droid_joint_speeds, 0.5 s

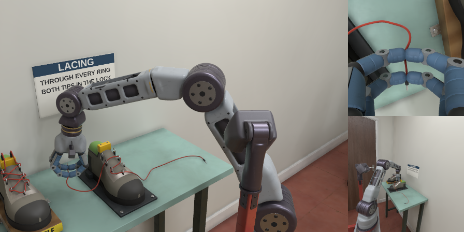R joints -46 26 81 2 63 -30, 750 465 75, 9 14 -99, 24 96 16, 0, tips 19 -6 132, 18 6 132, -18 8 130, -18 -7 131. Torso joints 174. Base. Camera -189 696 697, 76 -51 -41, -55 -84 2

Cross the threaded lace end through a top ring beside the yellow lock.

[-0.06, -0.45, 0.51, 0.01, -0.61, 1.21, 1.00, -0.001, 0.002, -0.002, 0.000, -0.002, -0.003, 0.000, -0.001, 0.000, 0.000, 0.002, -0.002, 0.000, 0.000, 0.000, 0.000]
